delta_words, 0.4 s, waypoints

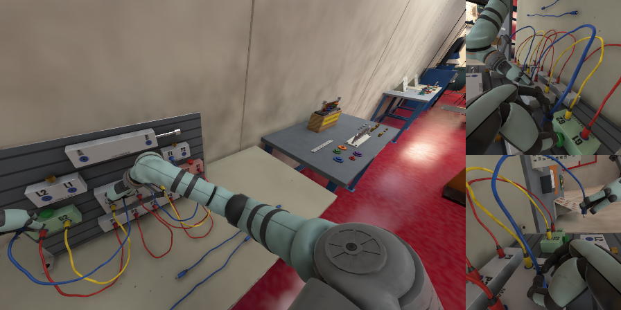R -359 441 358, -37 82 44, -79 -4 -61, 2, tips 17 27 90, 16 48 90, 6 37 57. L -482 376 209, -47 80 37, -78 -18 -60, 1, tips 16 -28 91, 23 -47 91, 5 -38 53. Base. Head -38 31. Camera 637, 3 57 82, 100 -5 0

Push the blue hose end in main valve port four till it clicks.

R right 1 up 4 near 1 open 11t495493501i499507502m500500505 L right 0 close 1t502490496i494509494m500500500 B500500500
